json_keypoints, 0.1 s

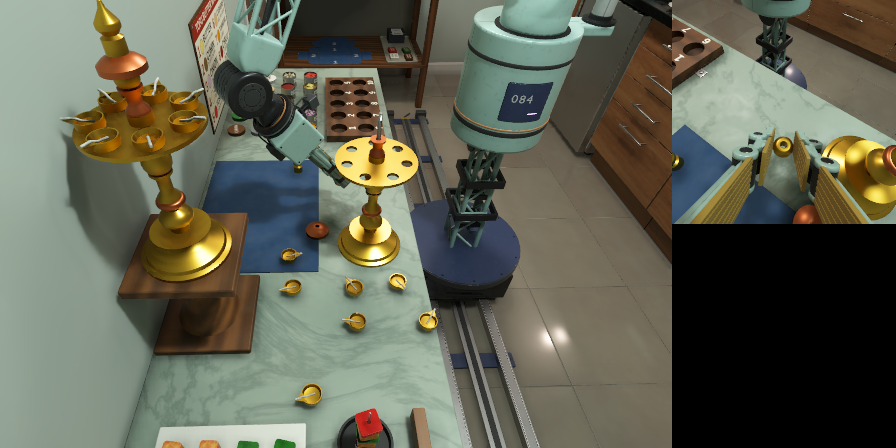R 392 -532 104, -28 53 -80, 88 47 0, 28. Camera 1197 -564 726, -71 2 -70, 3 100 1
{"arm": {"points": [426.1, -595.9, 199.7, 370.7, -543.6, 103.9, 413.5, -520.9, 103.8]}}

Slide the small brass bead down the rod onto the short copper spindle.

{"arm": {"points": [426.1, -603.1, 252.6, 385.8, -540.7, 157.8, 404.2, -532.0, 157.9]}}
